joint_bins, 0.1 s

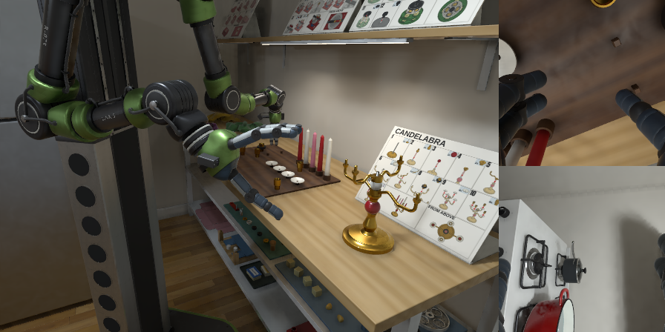R joints 10 -36 141 0 -63 0, 437 -284 343, 97 -18 -14, 14 -2 99, 126, tips 0 -75 146, 12 74 147, -12 74 147. L joints 67 12 80 -21 -57 -146, 252 712 108, 1 -1 -100, -10 100 -1, 62, tips 0 40 146, 12 -39 147, -12 -39 147. Torso joints 816. Base. Camera 504 -754 535, -23 90 -36, 97 25 0

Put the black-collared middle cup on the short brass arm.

128 128 128 128 128 128 255 128 128 128 128 128 128 128 128 128 136 135 115 133 137 119 125 128 128 128 128 128 128 128 128 128 128 128 128 128
